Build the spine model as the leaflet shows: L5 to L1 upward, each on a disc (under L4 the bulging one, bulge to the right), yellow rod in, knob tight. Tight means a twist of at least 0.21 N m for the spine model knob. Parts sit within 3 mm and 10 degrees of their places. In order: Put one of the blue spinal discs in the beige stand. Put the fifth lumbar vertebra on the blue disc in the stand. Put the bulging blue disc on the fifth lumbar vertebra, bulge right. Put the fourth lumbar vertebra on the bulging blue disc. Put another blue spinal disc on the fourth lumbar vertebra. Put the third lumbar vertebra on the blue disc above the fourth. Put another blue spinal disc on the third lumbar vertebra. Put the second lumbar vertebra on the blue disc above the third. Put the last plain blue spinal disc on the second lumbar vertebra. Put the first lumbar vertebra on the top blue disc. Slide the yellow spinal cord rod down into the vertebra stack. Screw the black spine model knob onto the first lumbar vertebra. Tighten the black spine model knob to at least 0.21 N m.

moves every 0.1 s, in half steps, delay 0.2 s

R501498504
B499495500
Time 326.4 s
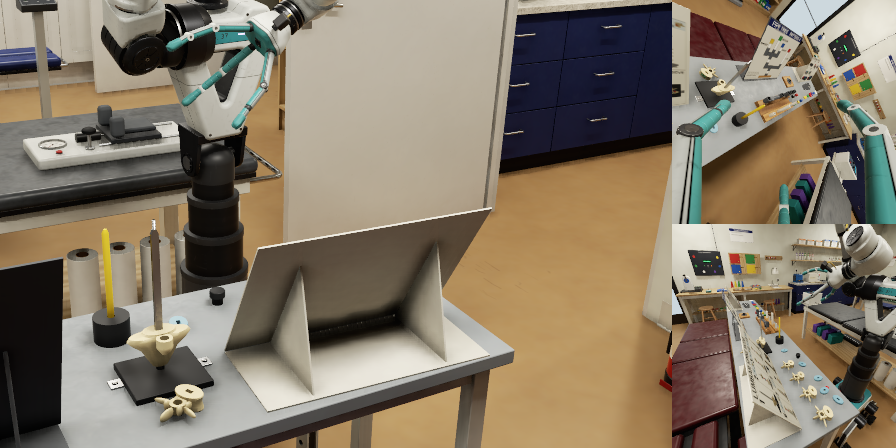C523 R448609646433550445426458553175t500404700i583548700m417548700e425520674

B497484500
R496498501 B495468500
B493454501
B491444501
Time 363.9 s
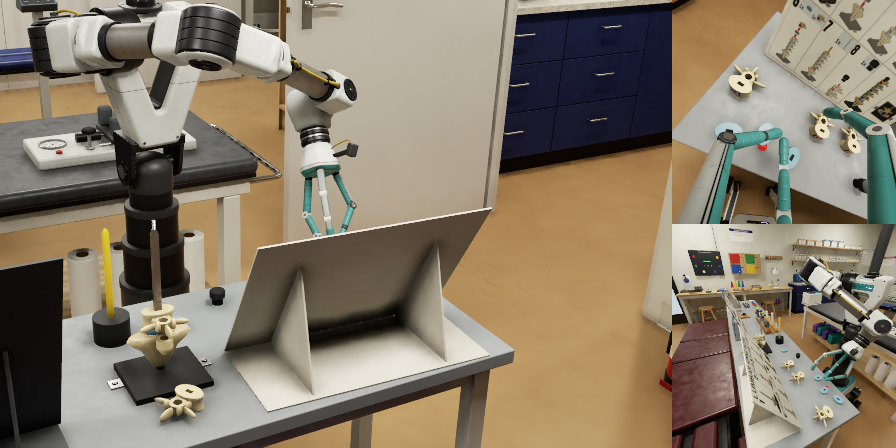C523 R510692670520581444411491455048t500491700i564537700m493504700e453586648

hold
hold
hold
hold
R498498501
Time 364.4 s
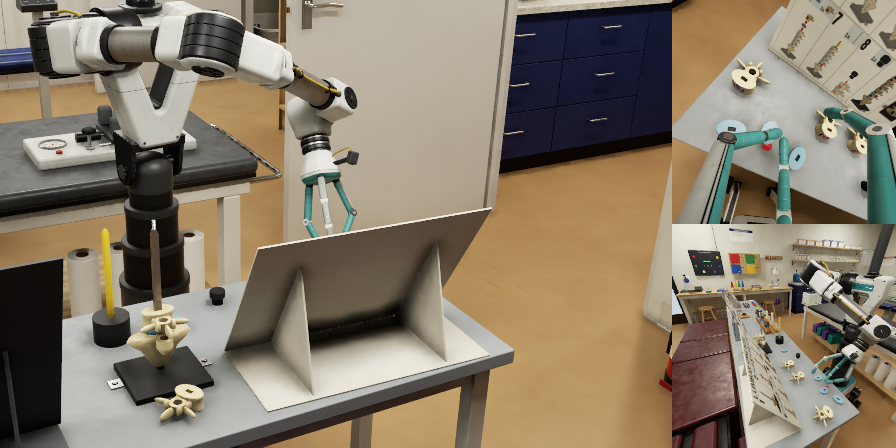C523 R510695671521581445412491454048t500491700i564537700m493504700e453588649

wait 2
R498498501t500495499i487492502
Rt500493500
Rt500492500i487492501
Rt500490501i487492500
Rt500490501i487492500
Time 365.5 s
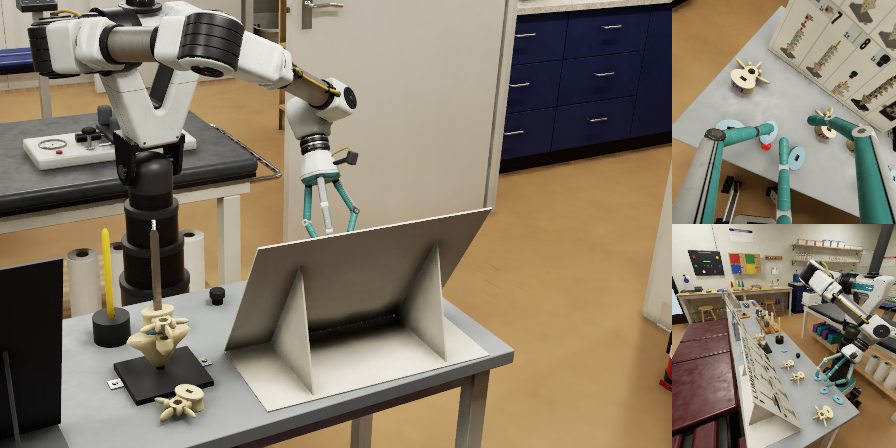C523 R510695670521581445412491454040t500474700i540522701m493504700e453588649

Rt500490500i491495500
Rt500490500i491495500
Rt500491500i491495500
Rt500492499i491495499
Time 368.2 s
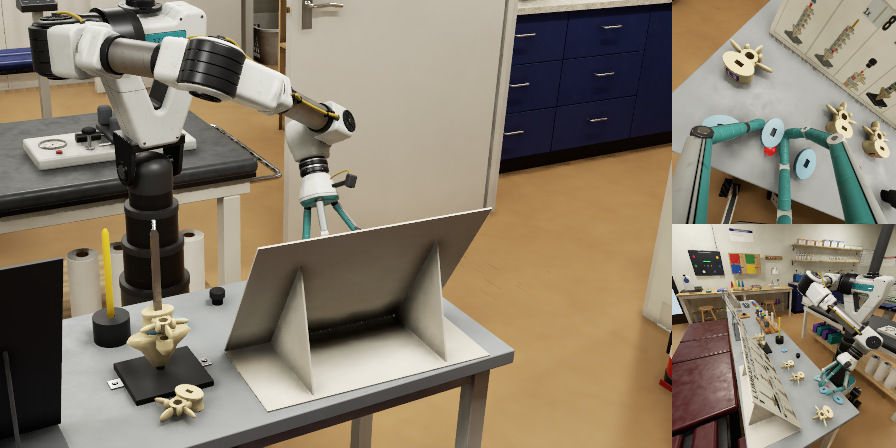C523 R510706668521581445412491454023t500462699i506504700m494505700e453598647

Rm503492498
hold
hold
R499488503
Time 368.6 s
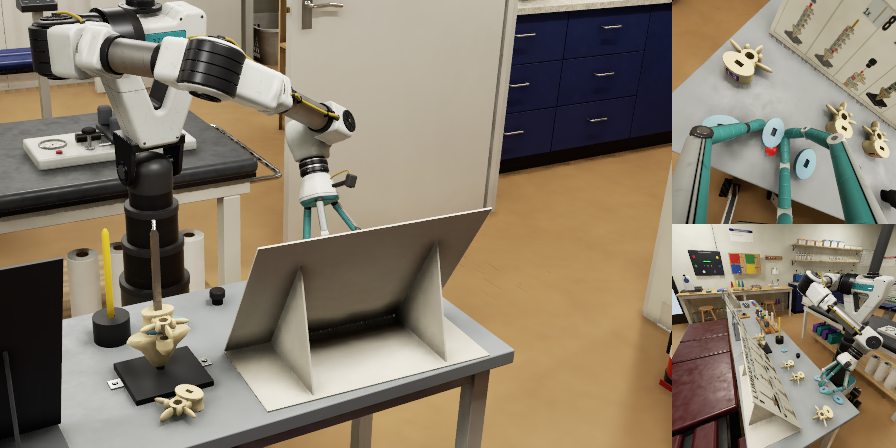C523 R510706668521581445412491454022t500462699i506504700m495504701e453598647

R499476503
R498456501
R496436495
R490410485500502500500
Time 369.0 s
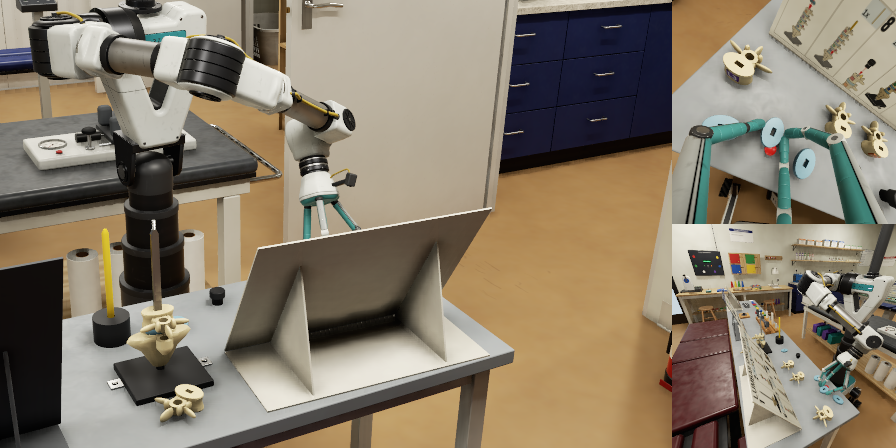C523 R510704668521581445412491454022t500461699i506504700m495503700e453596646

R482388475
R475372463500496500500
R466366451498488501500
R458368441498478501500
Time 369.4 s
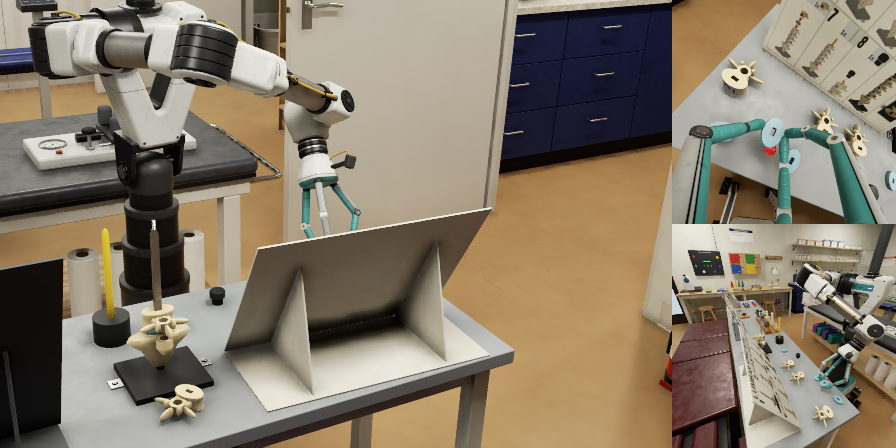C523 R508691666521581445411492454022t500461699i506504700m495503700e448586641

R451370435498468501500
R445378427500458500500
R443386421501454502500
R439400416501450502500e314440416
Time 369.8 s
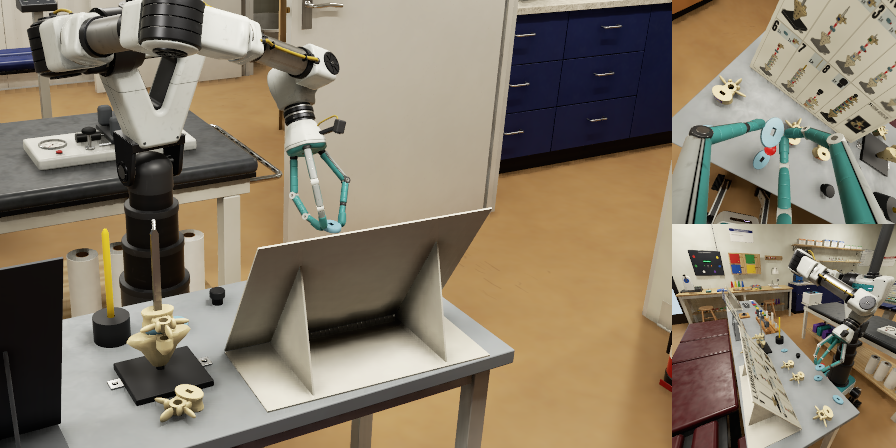C523 R502670656527580447418491444022t500461699i506504700m495503700e431571629

R438412415500450500500e304462422
R438424415500448500500
R438432415500448500500
R440442414498448501500
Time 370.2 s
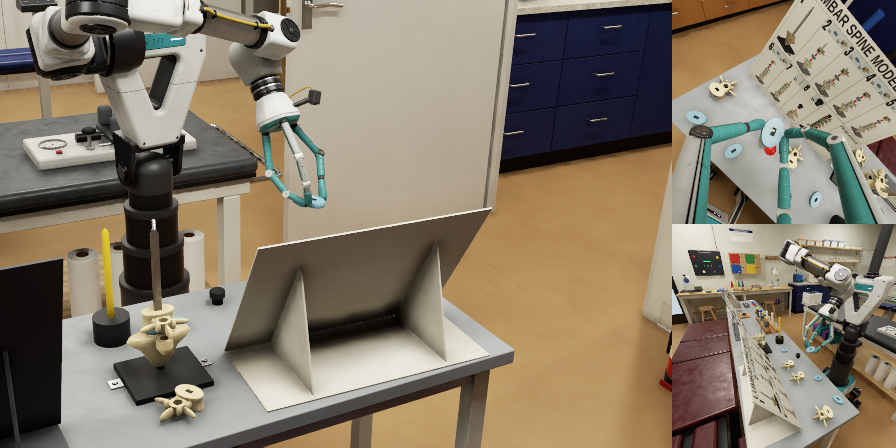C523 R495657645539581456433491426022t500461699i506504700m495503700e409564619

R439450410498448501500
R439456410498448501500
R438460408500448500500e314566492
R437462406499448498500e327570504
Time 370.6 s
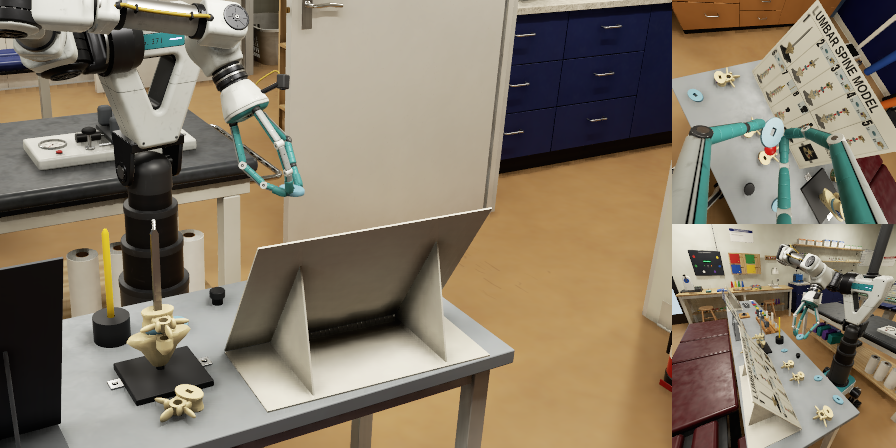C523 R486647632549581468456491411022t500461699i506504700m495503700e377566611

R438464404499446498500
R438466402499446498500
R436468398500446500500
R433468395500448500500
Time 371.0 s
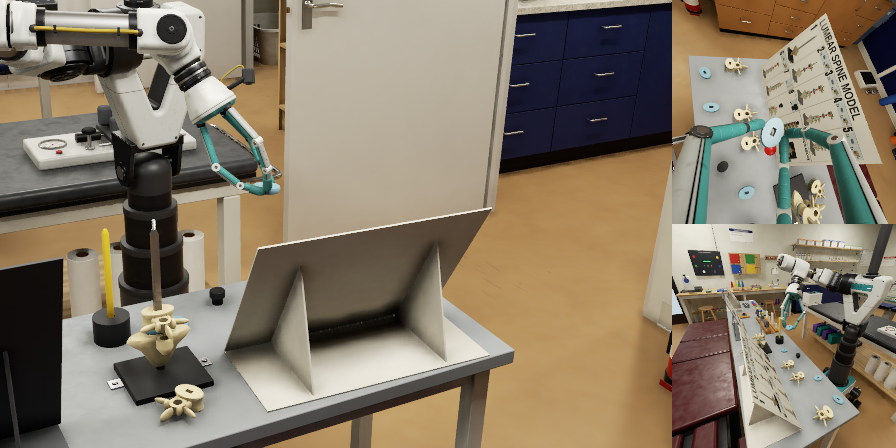C523 R476641618556581483483491402022t500461699i506504700m495503700e350576610

R429468390499448498500
R425468386499448498500
R423470380499450498500e476532505
R423474382497454499500e494518500
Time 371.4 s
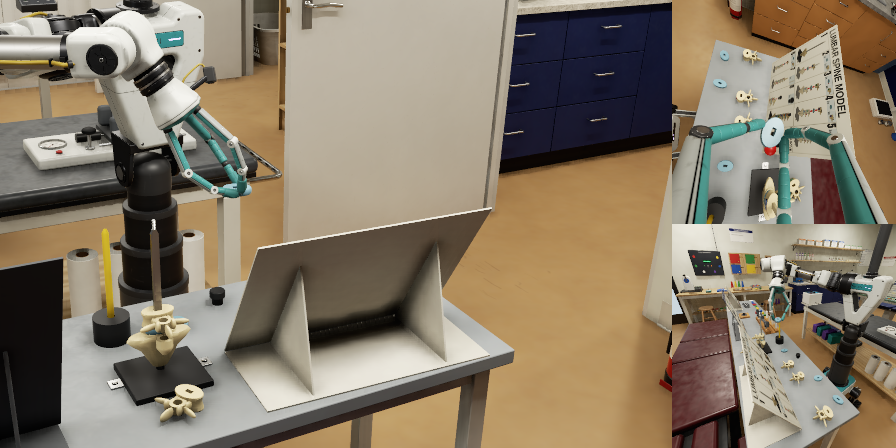C523 R466637602558581500511492401022t500461699i506504700m495503700e336586612

R428478389497462499500e505512496
R441486409497472499500e509510494
R453492430e509504496
R471496458e507502497
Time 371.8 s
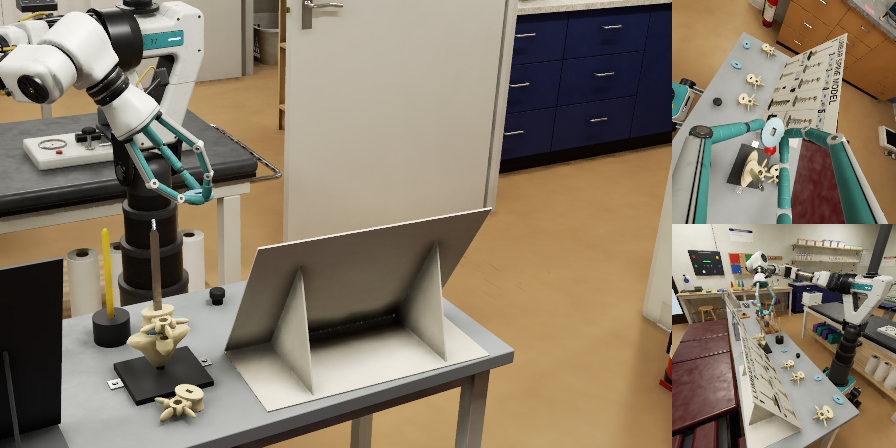C523 R454633584557581514535492407022t500461699i506504700m495503700e334590612

hold
hold
hold
hold
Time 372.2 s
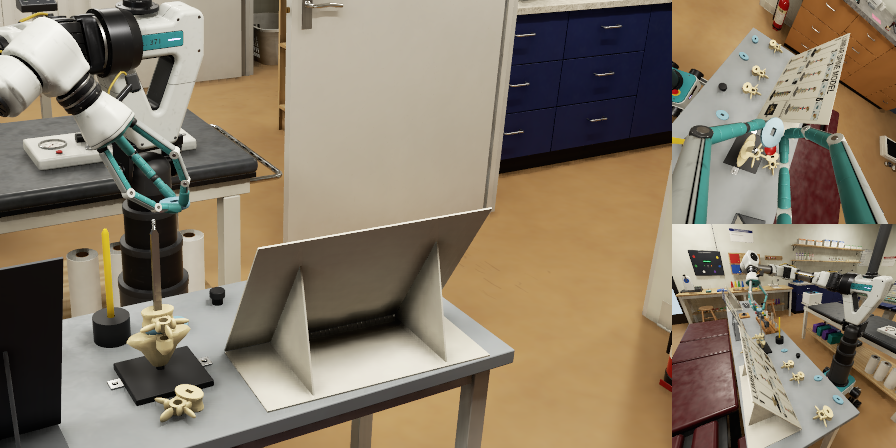C523 R448632575557580518541491409022t500461699i506504700m495503700e335591612

hold
hold
R502498506
hold
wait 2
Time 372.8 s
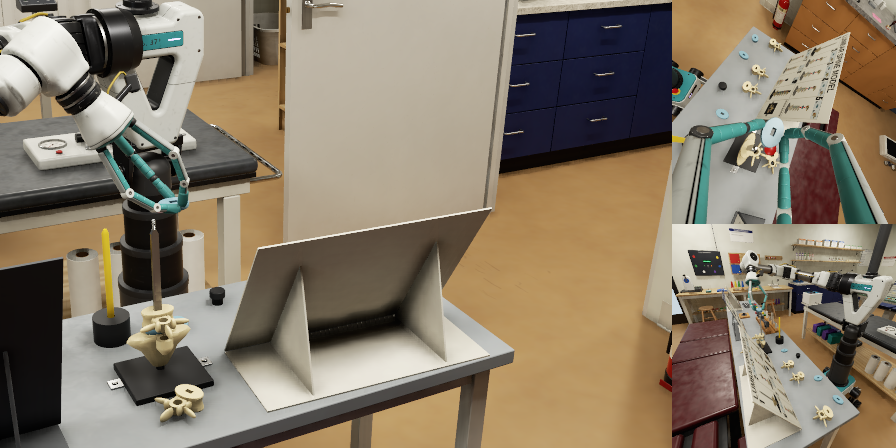C523 R448632575556581518541491409022t500461699i506504700m495503700e335591612

R484498502
R469498497499498503500
R460500496
R462502496
R471506498
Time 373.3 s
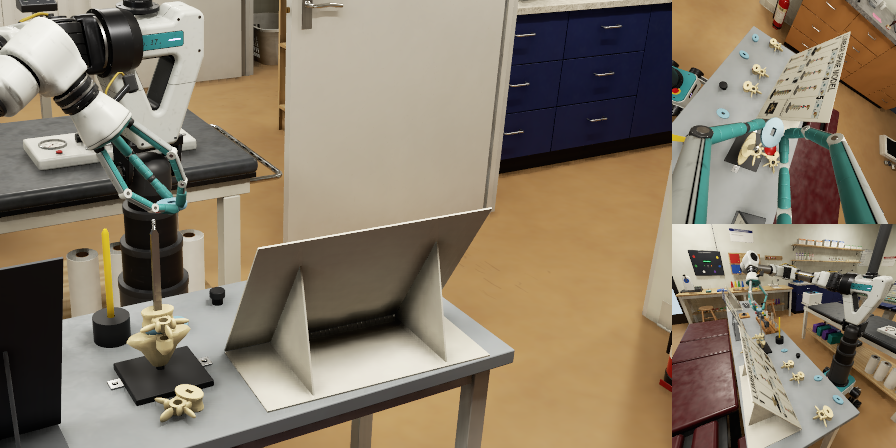C523 R446632575556581518541491409022t500461699i506504700m495503700e333591612

R480508499
R490510502
R496512501
R499512503
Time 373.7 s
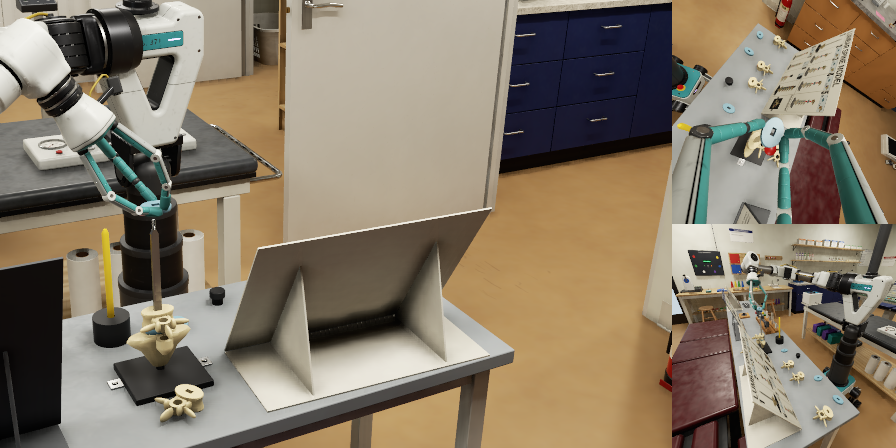C523 R441633573556581518542491410022t500461699i506504700m495503700e330592613

R499512503
R500512504
R500512504
R501518504
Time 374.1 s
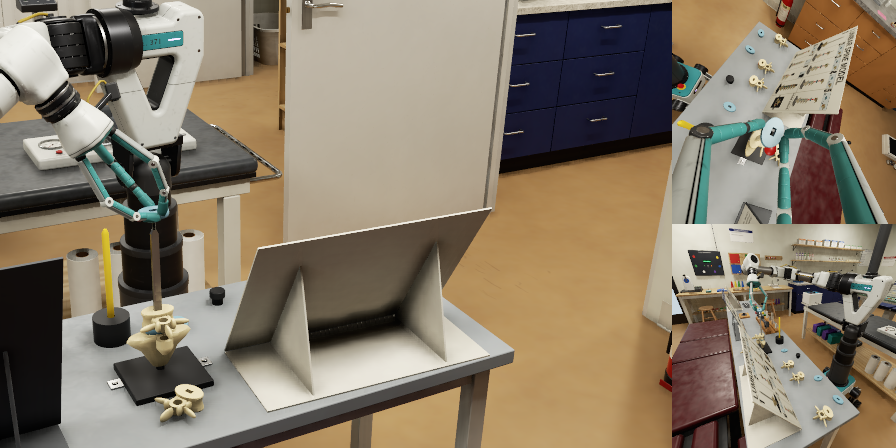C523 R440636573555581518542491410022t500461699i506504700m495503700e330593614

R501522504
R501528504
R500530504
R499530503
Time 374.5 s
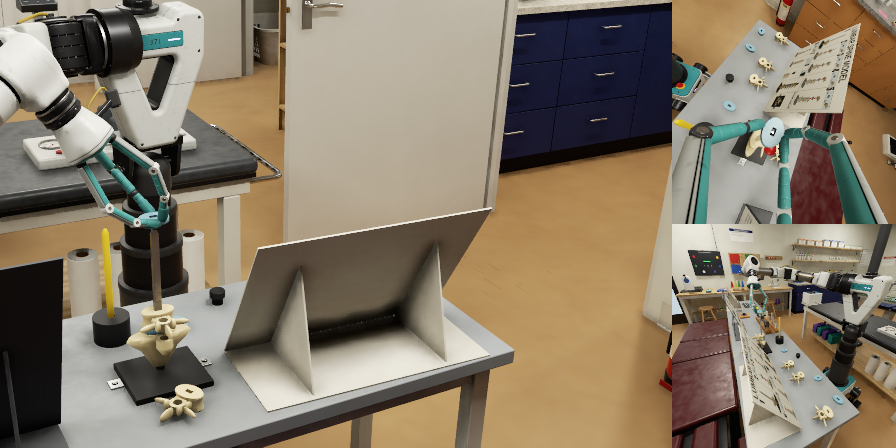C523 R440639573556581518542491410022t500461699i506504700m495503700e330594614

R499534503
R501552502m498500500
R501568504m496500499
R501574504
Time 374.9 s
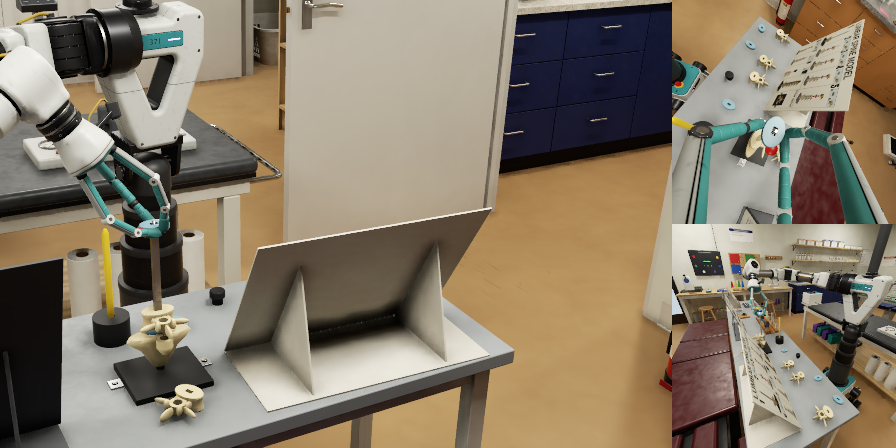C523 R440643573556581518542491410022t500461699i507504700m496503700e329596614

R500578504m499501500e494520502
R500580504m501501501e496518501
R500580504
R500580504
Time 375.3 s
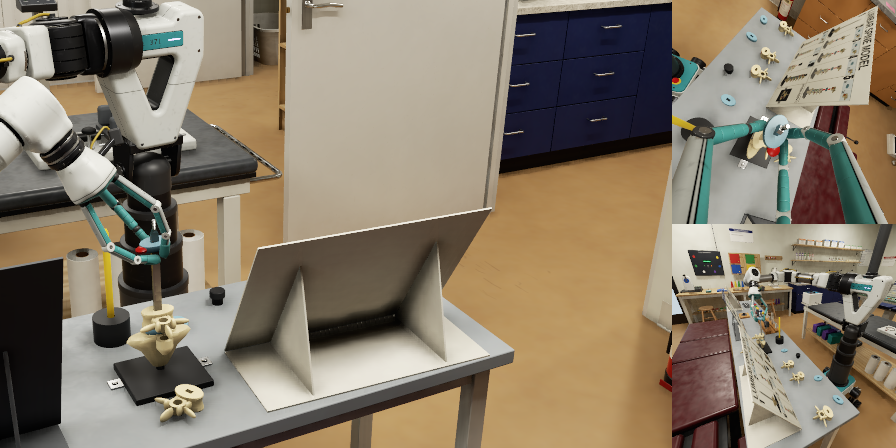C523 R440655573555581518542491410021t500465699i506504700m493503699e328599614

R499578503i499498500
R501566502
R499550503i498497500
R500534504i498497499
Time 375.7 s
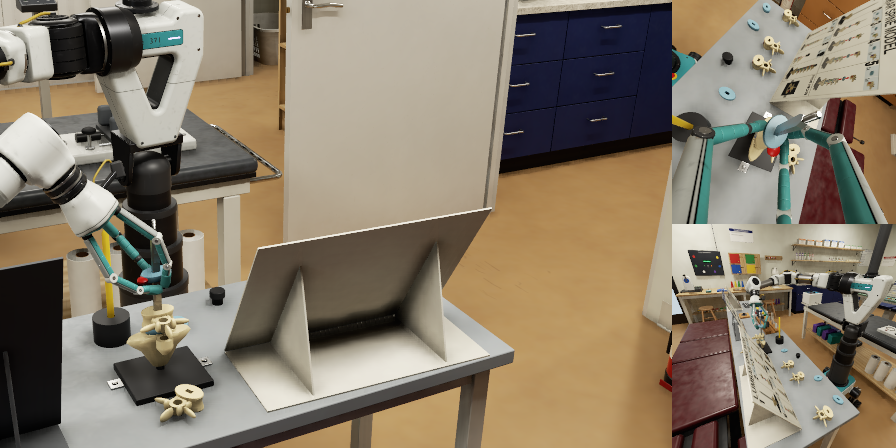C523 R440667573555581518542491410021t500465699i506504700m494504700e328602614

R501522504
Ri499499498
R501504504i500501499
hold
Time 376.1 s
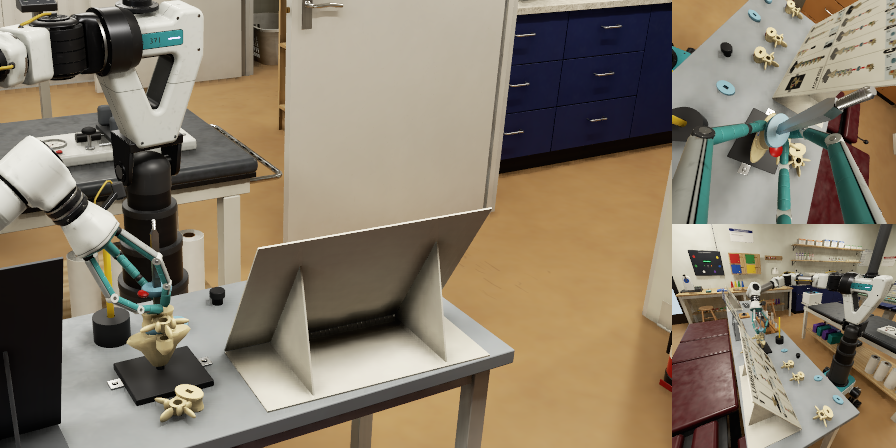C523 R440675573555581518542491410019t500465699i505502700m494504700e329604614

Ri500501501
Ri500501501
hold
hold
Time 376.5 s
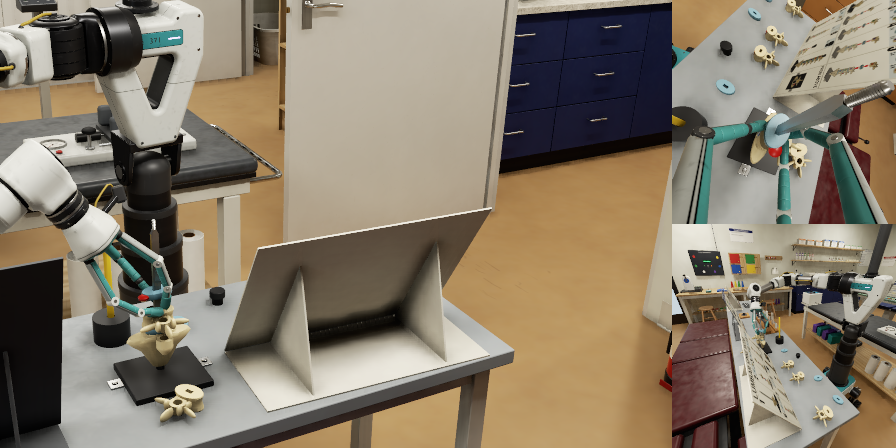C523 R440676573555581518542491410020t500465699i506503699m494504700e329604614

Rt500488501i502501500m499501499
hold
Rt500488501
Rt500491500
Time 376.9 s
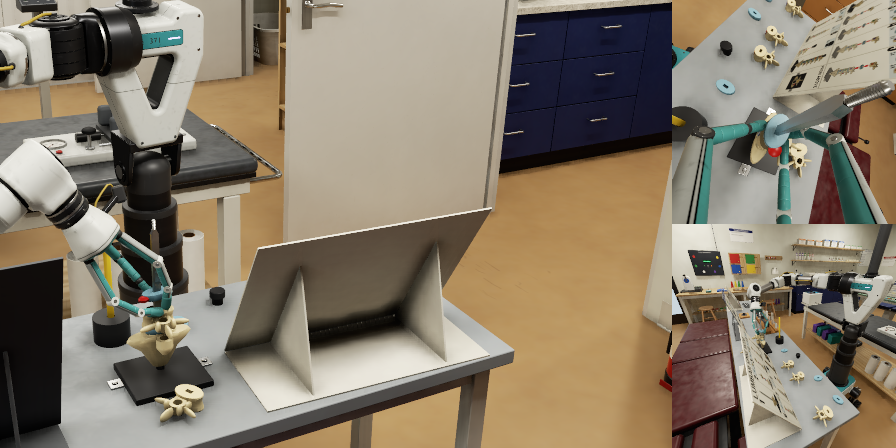C523 R440676573555581518542491410022t500463699i506503700m494504700e329604614

hold
hold
hold
hold
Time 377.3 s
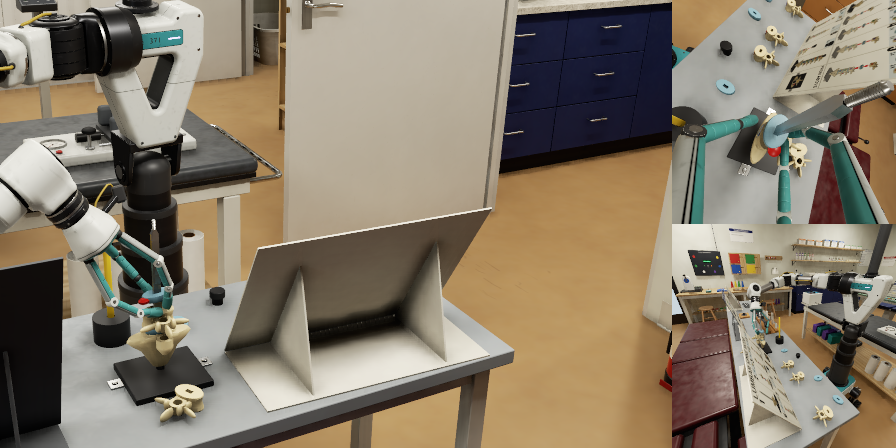C523 R440676573555581518542491410034t500447700i508504700m493505699e329604614

hold
R501498502
R502498499
R503496497
R504494494
hold
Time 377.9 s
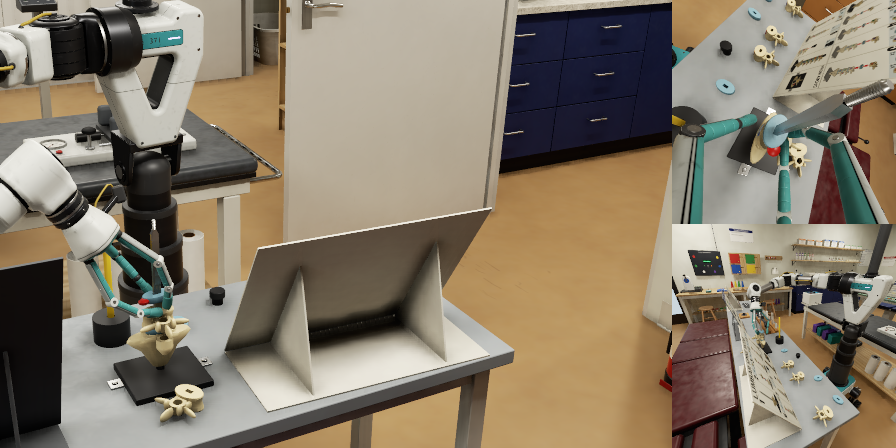C523 R440676573555581518542491410035t500447699i508504700m493505699e329604613

hold
hold
hold
R500492504
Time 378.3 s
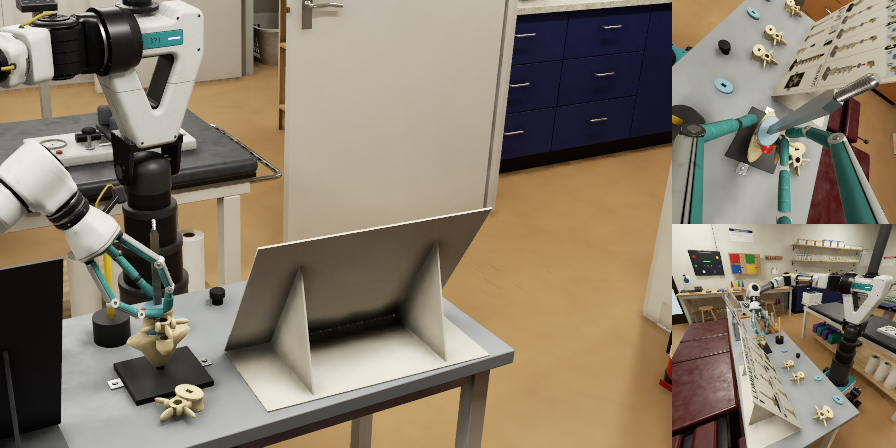C523 R441675572555581518542491410035t500447699i508504700m493505699e330604613

R496486501
R484474491506510504500
R468464478516522509500
R455458456527538515500
R454460437537552522500e525478488
